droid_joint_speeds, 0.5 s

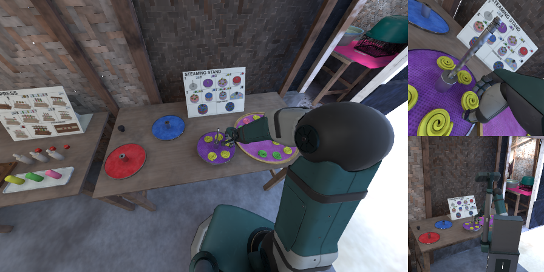R joints -30 21 127 -5 -1, 477 257 64, 0 -1 -100, 86 51 0, 49, tips 15 14 125, 21 77 125, 4 77 125. Torso joints 565. Base. Head 24 53. Camera 8 204 708, 55 25 -80, 41 -91 0

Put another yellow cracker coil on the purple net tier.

[0.00, 0.05, 0.02, -0.08, 0.01, 0.65, 0.000, -0.005, 0.000, 0.001, 0.005, -0.001, 0.000, 0.002, 0.000, 0.000, 0.000, 0.000, 0.000, 0.00, 0.00]
